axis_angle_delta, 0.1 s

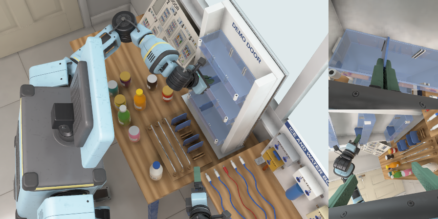R 474 -191 422, 19 87 -46, 6 -48 -88, 110. L 624 227 370, 73 23 -64, 29 -96 0, 3. Base. Camera 253 -499 1712, 11 42 -90, 98 -18 4

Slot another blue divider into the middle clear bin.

right position: 0.0 0.0 0.0
left position: 0.0 0.0 0.0; gripper: 1.8
base: 0.0 0.0 0.0
